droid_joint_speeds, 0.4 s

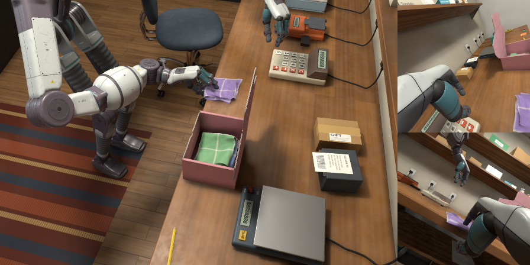R joints 50 39 -84 113 -57 -64 102, 571 9 743, 69 20 -70, 69 13 71, 29, tips 21 24 153, 21 93 155, 8 54 93. L joints 76 53 -59 104 65 -46 14, 766 166 940, 10 -21 -97, -82 54 -20, 17, tips 21 -32 153, 23 -84 155, 9 -54 93. Torso joints 478. Base. Camera 1004 -1024 1743, -28 60 -75, 91 42 0

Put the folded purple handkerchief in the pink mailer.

[0.03, 0.02, -0.04, 0.04, 0.01, -0.04, -0.01, 0.85, 0.000, 0.013, 0.000, 0.004, -0.015, -0.002, 0.000, 0.000, 0.000, 0.00, 0.00, 0.00, 0.00, 0.00, 0.00, 0.00, 0.86, 0.000, 0.000, 0.000, 0.000, 0.000, 0.000, 0.000, 0.000, 0.000, 0.000, 0.000, 0.000, 0.000]
